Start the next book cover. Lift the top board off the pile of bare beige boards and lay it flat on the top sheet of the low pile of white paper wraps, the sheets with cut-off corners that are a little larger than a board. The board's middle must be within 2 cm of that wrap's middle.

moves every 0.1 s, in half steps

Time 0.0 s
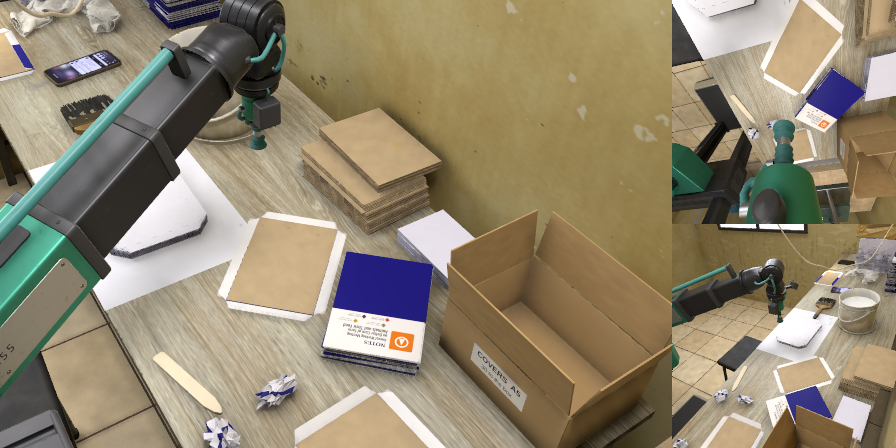C542 R476663467500600500583500555040e463622447

hold
R506504509
R515508526
R529516548
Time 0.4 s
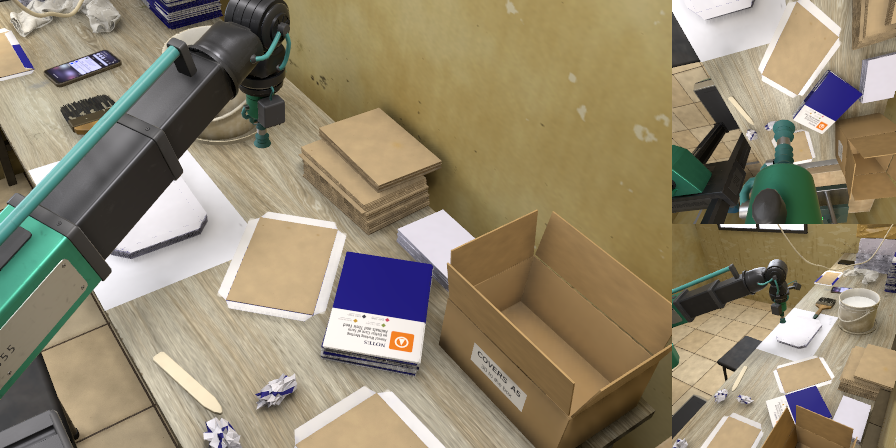C542 R478664471500600500583500555040e465623450

R541522568
R549528583
R553530590
R555532590
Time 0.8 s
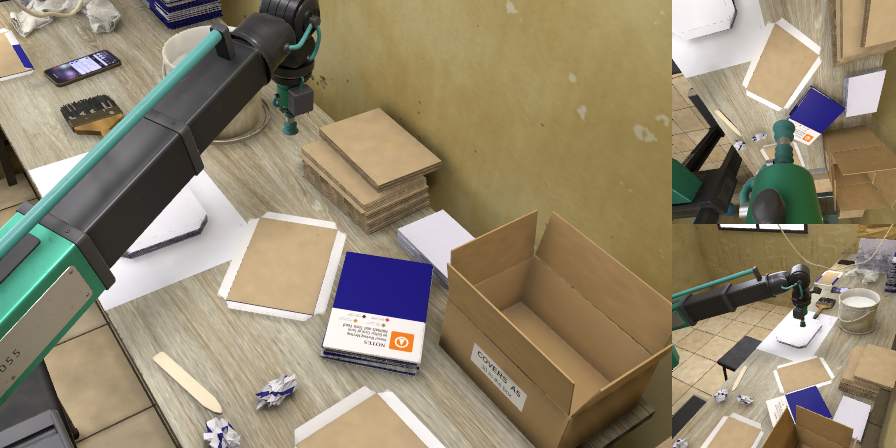C542 R488670488500600500583500555040e474627465

R555534590
R554534588
R554536588
R554536588
